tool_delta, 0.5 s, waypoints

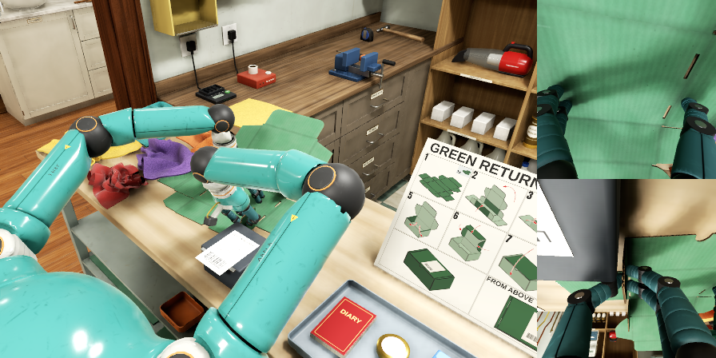R -66 649 807, 25 90 37, -82 0 57, 0, tips 0 -9 145, 12 6 147, -12 5 145. L -111 685 989, 7 99 14, -87 -1 50, 126, tips 0 85 140, 12 -88 139, -12 -83 141. Base. Camera 1555, -1 55 83, 100 2 0

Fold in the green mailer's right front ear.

R466500501500519499501t500525485i500478489m500483491 L503500510496501501500t500498501i500506504m500502501 B500500500
